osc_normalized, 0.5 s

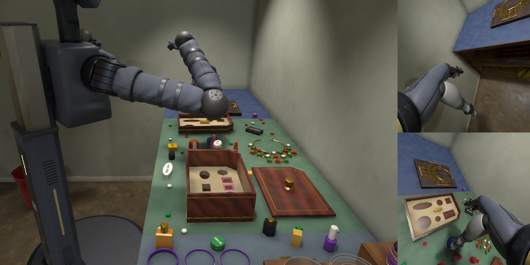R 478 -228 1000, 5 0 -100, 100 0 5, 96, tips 15 -12 123, 21 106 124, 4 106 125, -13 107 122, -28 104 102. L 400 413 970, 0 0 -100, -100 0 0, 96, tips 15 12 123, 21 -106 124, 4 -106 125, -13 -107 122, -28 -104 102. Base. Camera -358 -1040 1290, 65 65 -39, 71 -70 2

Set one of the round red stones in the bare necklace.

[0.003, 0.009, 0.003, 0.000, 0.000, 0.000, -1.00, 0.000, 0.000, 0.000, 0.000, 0.000, 0.000, 0.000, 0.000, 0.000, 0.000, 0.000, 0.000, 0.000, 0.000, 0.000, -0.003, 0.007, -0.001, 0.000, 0.000, 0.000, -1.00, 0.000, 0.000, 0.000, 0.000, 0.000, 0.000, 0.000, 0.000, 0.000, 0.000, 0.000, 0.000, 0.000, 0.000, 0.000, 0.151, -0.002, -0.045]
